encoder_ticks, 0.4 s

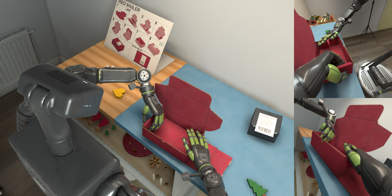R joints 34 58 -62 103 128 -14 -54, 462 -128 869, 16 59 -79, 68 52 52, 27, tips 53 104 73, 27 144 97, 5 150 106, -19 142 99, -40 124 83. L joints 71 32 -80 76 120 -76 -41, 435 73 913, -48 -5 -88, -9 100 -1, 14, tips 16 -35 123, 21 -63 125, 4 -66 125, -12 -68 121, -28 -66 109. Torso joints 437. Base. Camera -141 -454 1893, 51 47 -72, 68 -74 0
2437,2711,1340,3222,3510,1892,1429,27,53,104,73,27,144,97,5,150,106,-19,142,99,-40,124,83,2852,2417,1135,2910,3416,1188,1586,14,16,-35,123,21,-63,125,4,-66,125,-12,-68,121,-28,-66,109,437,0,0,2048

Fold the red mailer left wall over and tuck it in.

2426,2700,1344,3209,3512,1883,1417,29,54,104,75,26,144,96,5,153,102,-20,144,97,-38,122,87,2856,2419,1137,2911,3416,1184,1588,0,17,-57,113,20,-47,119,5,-54,120,-12,-65,120,-27,-65,109,437,0,0,2048
